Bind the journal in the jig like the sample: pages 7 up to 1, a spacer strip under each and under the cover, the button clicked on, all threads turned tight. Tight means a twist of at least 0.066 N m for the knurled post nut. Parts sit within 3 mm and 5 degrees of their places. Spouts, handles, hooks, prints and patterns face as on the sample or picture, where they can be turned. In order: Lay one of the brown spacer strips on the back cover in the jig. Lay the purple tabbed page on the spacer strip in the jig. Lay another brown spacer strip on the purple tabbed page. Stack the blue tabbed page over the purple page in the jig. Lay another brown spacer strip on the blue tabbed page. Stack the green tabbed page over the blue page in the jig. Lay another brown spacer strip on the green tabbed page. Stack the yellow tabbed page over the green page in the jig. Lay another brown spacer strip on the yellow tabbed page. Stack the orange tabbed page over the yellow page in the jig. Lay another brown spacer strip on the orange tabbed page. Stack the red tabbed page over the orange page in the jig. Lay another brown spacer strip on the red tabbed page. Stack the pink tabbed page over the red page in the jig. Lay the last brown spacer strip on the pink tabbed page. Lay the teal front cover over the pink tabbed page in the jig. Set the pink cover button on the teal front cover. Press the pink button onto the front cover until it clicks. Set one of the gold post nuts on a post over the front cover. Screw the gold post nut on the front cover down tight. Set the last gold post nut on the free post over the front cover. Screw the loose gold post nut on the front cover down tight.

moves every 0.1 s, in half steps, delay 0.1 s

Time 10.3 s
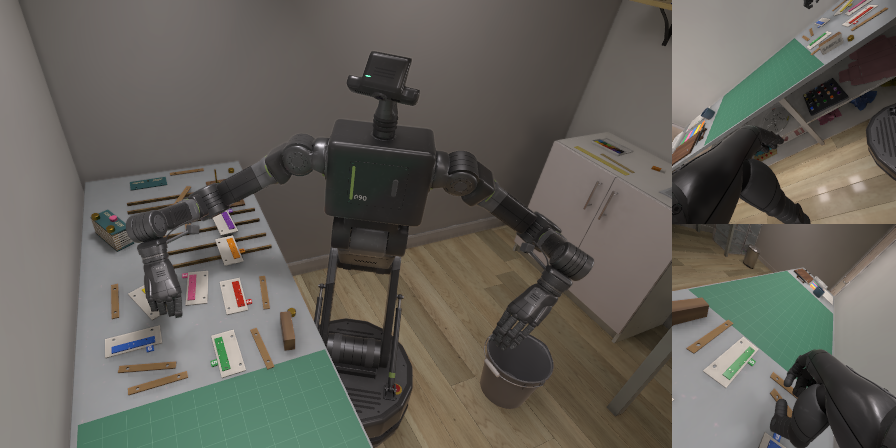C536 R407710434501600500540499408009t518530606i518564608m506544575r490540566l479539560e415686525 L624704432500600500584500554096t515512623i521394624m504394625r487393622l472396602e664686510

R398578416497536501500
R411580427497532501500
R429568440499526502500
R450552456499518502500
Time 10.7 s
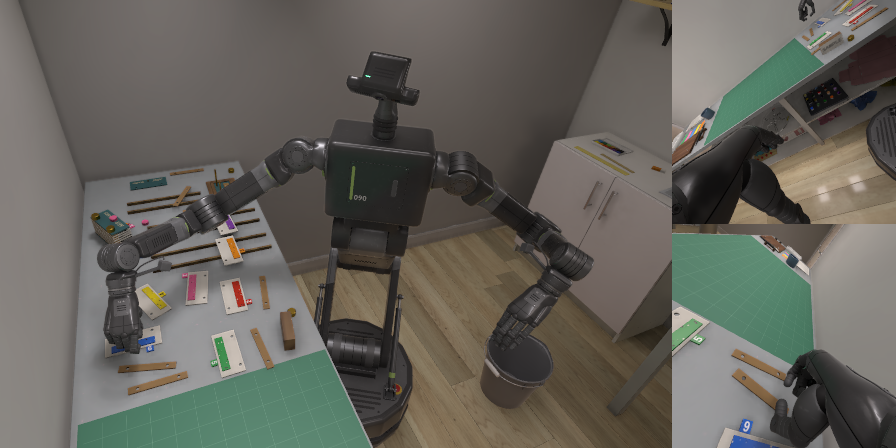C536 R389725420501600499519499402009t518530606i518564608m506544575r490540566l479539560e418687509 L624704432500600500584500554096t515512623i521394624m504394625r487393622l472396602e664686510

R471536473498512504500
R486524487
R497516496
R500508500
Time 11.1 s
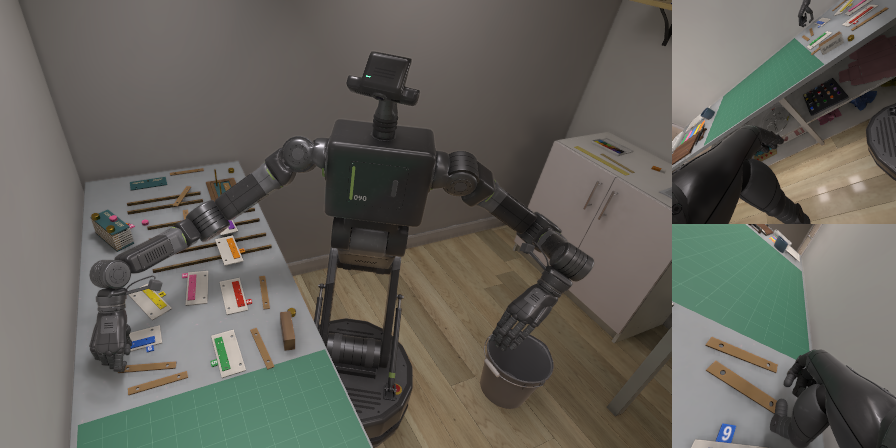C536 R384731416500600499514499401009t518530606i518564608m506544575r490540566l479539560e420687504 L624704432500600500584500554096t515512623i521394624m504394625r487393622l472396602e664686510

R502506501
hold
R501500498
hold
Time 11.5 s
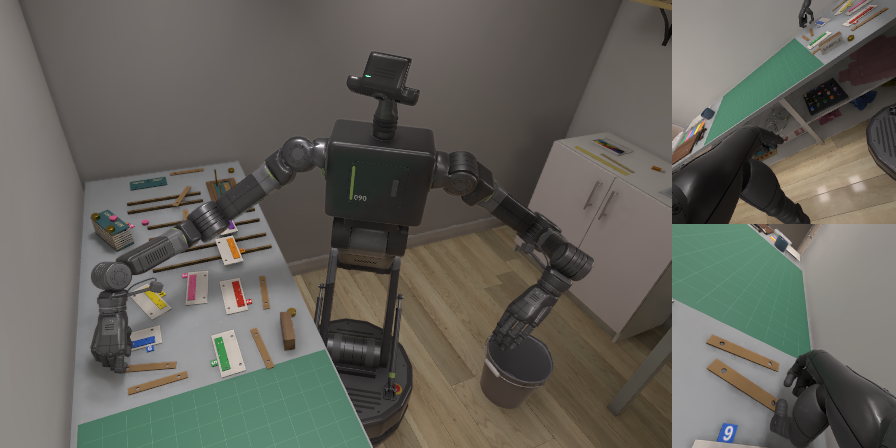C536 R384732416500600499514499401009t518530606i518564608m506544575r490540566l479539560e420687504 L624704432500600500584500554096t515512623i521394624m504394625r487393622l472396602e664686510

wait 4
R502498501
hold
R501498503
hold
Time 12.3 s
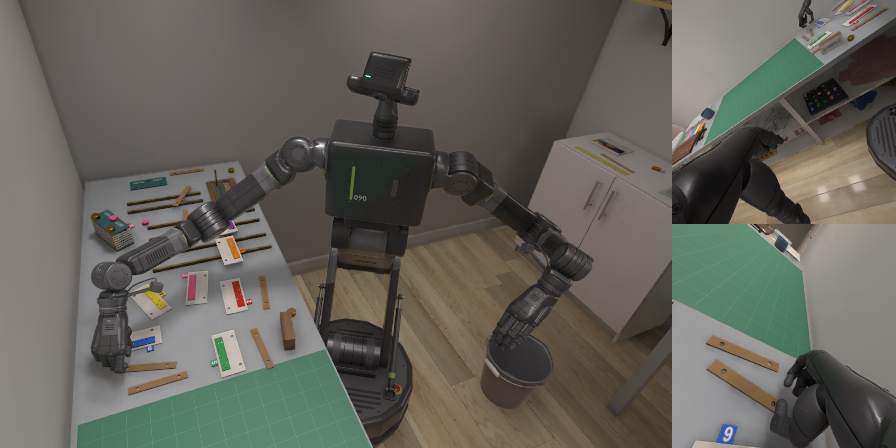C536 R385732416500600499514499401009t518530606i518564608m506544575r490540566l479539560e420687505 L624704432500600500584500554096t515512623i521394624m504394625r487393622l472396602e664686510

R500498500
hold
R504498500t500497500i500503500
R512498503
R523498507
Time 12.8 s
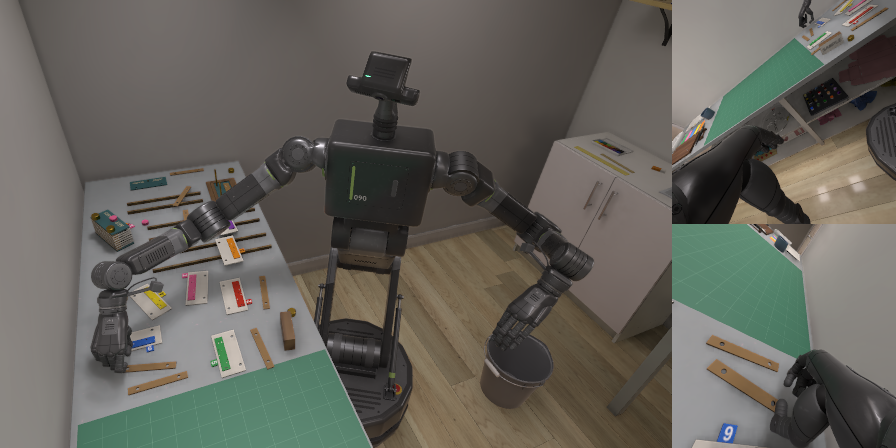C536 R385732416500600499514499401012t518528606i518566608m506544575r490540566l479539560e420688506 L624704432500600500584500554096t515512623i521394624m504394625r487393622l472396602e664686510

R538498509
R549502512499498497500
R556506513
R549512512
